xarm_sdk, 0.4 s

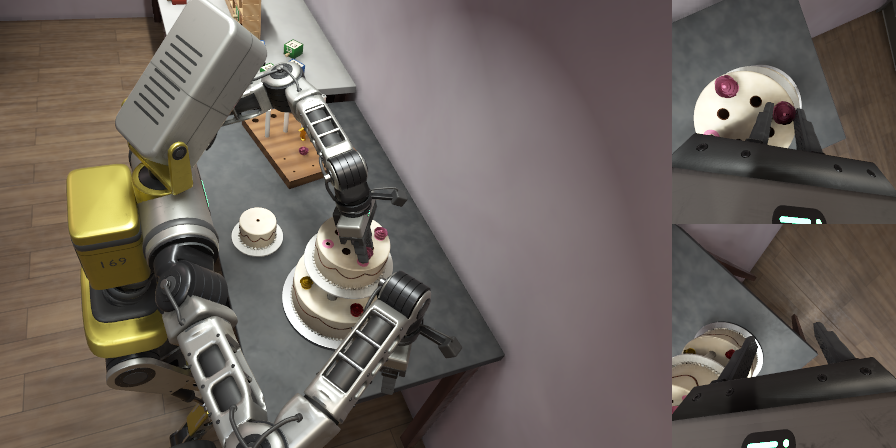R 358 -403 269, 12 -8 -99, -58 -82 -1, 80. L 404 -162 282, 27 -21 -94, -60 -80 0, 29. Base. Camera 24 -689 1062, 33 58 -74, 93 -35 14
right.set_servo_cartesian([357.7, -403.4, 269.2, -179.7, -8.1, -35.4])
right.set_gripper_position(615)
left.set_servo_cartesian([404.1, -162.4, 282.0, 179.9, -20.2, -37.0])
left.set_gripper_position(225)
base.move(0.0, 0.0, 0.0)

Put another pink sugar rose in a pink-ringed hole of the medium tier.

left.set_servo_cartesian([403.8, -162.2, 259.7, 180.0, -20.2, -37.1])
left.set_gripper_position(209)
